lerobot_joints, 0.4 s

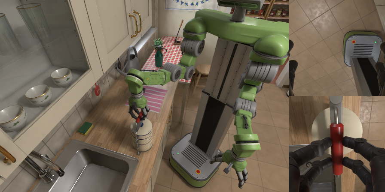R joints -7 21 82 16 106 165 -8, 580 -132 279, -1 1 -100, -51 86 2, 12, tips 19 -13 145, 18 15 146, -18 14 146, -18 -13 146. L joints 22 -34 89 59 62 -150 130, 415 330 136, 0 0 -100, 0 -100 0, 126, tips 18 74 147, 18 -74 147, -18 -74 147, -18 74 147. Torso joints 830. Base. Camera 910 357 940, -45 -60 -66, -77 64 -5
{"right_j1.pos": -7.0, "right_j2.pos": 20.9, "right_j3.pos": 81.6, "right_j4.pos": 15.5, "right_j5.pos": 105.9, "right_j6.pos": 164.8, "right_j7.pos": -8.1, "right_grip.pos": 9, "right_thumb_x.pos": 18.5, "right_thumb_y.pos": -13.2, "right_thumb_z.pos": 145.4, "right_index_x.pos": 18.4, "right_index_y.pos": 14.6, "right_index_z.pos": 145.9, "right_middle_x.pos": -18.4, "right_middle_y.pos": 14.5, "right_middle_z.pos": 145.8, "right_ring_x.pos": -18.4, "right_ring_y.pos": -13.5, "right_ring_z.pos": 146.0, "left_j1.pos": 21.7, "left_j2.pos": -34.4, "left_j3.pos": 89.2, "left_j4.pos": 58.7, "left_j5.pos": 61.6, "left_j6.pos": -149.7, "left_j7.pos": 129.8, "left_grip.pos": 100, "left_thumb_x.pos": 18.4, "left_thumb_y.pos": 74.0, "left_thumb_z.pos": 146.6, "left_index_x.pos": 18.4, "left_index_y.pos": -74.1, "left_index_z.pos": 146.5, "left_middle_x.pos": -18.4, "left_middle_y.pos": -74.1, "left_middle_z.pos": 146.5, "left_ring_x.pos": -18.4, "left_ring_y.pos": 74.1, "left_ring_z.pos": 146.5, "t1.pos": 830.2, "forward.pos": 0.0, "left.pos": 0.0, "turn_left.pos": 0.0}

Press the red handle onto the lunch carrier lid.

{"right_j1.pos": -7.0, "right_j2.pos": 19.8, "right_j3.pos": 81.4, "right_j4.pos": 15.9, "right_j5.pos": 109.1, "right_j6.pos": 161.3, "right_j7.pos": -4.9, "right_grip.pos": 0, "right_thumb_x.pos": 18.5, "right_thumb_y.pos": 20.9, "right_thumb_z.pos": 123.1, "right_index_x.pos": 18.4, "right_index_y.pos": -34.7, "right_index_z.pos": 106.8, "right_middle_x.pos": -18.4, "right_middle_y.pos": -33.2, "right_middle_z.pos": 107.8, "right_ring_x.pos": -18.4, "right_ring_y.pos": 34.8, "right_ring_z.pos": 107.6, "left_j1.pos": 21.7, "left_j2.pos": -34.0, "left_j3.pos": 88.2, "left_j4.pos": 59.5, "left_j5.pos": 61.9, "left_j6.pos": -150.1, "left_j7.pos": 130.1, "left_grip.pos": 100, "left_thumb_x.pos": 18.4, "left_thumb_y.pos": 74.0, "left_thumb_z.pos": 146.6, "left_index_x.pos": 18.4, "left_index_y.pos": -74.1, "left_index_z.pos": 146.5, "left_middle_x.pos": -18.4, "left_middle_y.pos": -74.1, "left_middle_z.pos": 146.5, "left_ring_x.pos": -18.4, "left_ring_y.pos": 74.1, "left_ring_z.pos": 146.5, "t1.pos": 831.8, "forward.pos": 0.1, "left.pos": 0.0, "turn_left.pos": 0.0}
